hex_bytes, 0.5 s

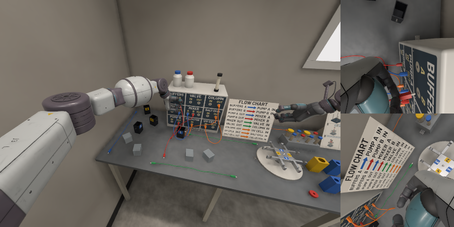R 573 394 558, -91 27 33, 35 91 23, 7, tips 24 39 133, 26 78 136, 8 55 93. L 79 474 770, 89 36 29, 37 -93 5, 0, tips 24 -48 133, 28 -65 136, 9 -54 88. Base. Camera 1537, 0 58 82, 100 0 0

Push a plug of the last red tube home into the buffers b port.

800800800800800800F1780080080080080080080080080086080E82C800800800FEA800800800800800800800800800800800800
